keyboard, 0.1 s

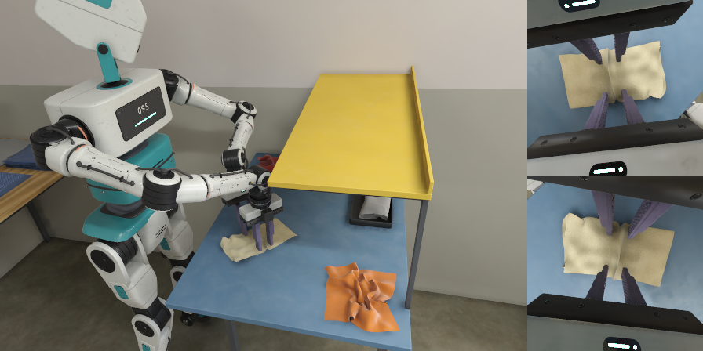R -69 826 929, -2 100 2, 85 0 52, 32. L -118 825 1006, 12 97 -20, -85 -1 -52, 32. Base. Camera 841, -4 52 85, 100 9 0

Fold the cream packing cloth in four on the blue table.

R> x1 L> a1 r1 x1
